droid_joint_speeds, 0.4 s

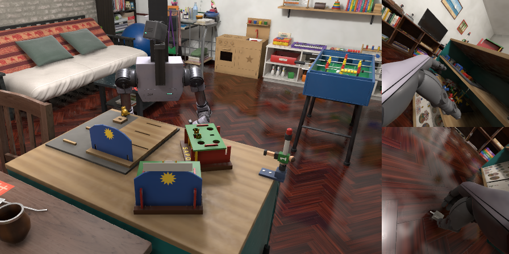R joints -22 1 69 55 -40 -101, 149 -169 45, 0 0 -100, 50 87 0, 30, tips 15 24 125, 22 69 125, 5 69 125, -11 40 66, -27 38 59. L joints -28 15 138 155 25 -69, 431 186 566, 83 -52 -18, -55 -81 -21, 96, tips 15 12 123, 26 -105 124, 5 -106 125, -16 -106 122, -40 -102 103. Torso joints 17. Base. Camera 1867 -35 1443, -88 11 -46, 12 99 2

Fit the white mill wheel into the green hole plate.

[0.11, 0.01, -0.23, 0.13, 0.06, -0.16, 0.69, 0.000, 0.000, 0.000, 0.000, 0.000, 0.000, 0.000, 0.000, 0.000, 0.000, 0.000, 0.000, 0.000, 0.000, 0.000, 0.01, 0.00, 0.00, 0.01, 0.00, -0.01, 0.00, 0.000, 0.000, 0.000, 0.000, 0.000, 0.000, 0.000, 0.000, 0.000, 0.000, 0.000, 0.000, 0.000, 0.000, 0.000, 0.000, 0.000, 0.000, 0.000]
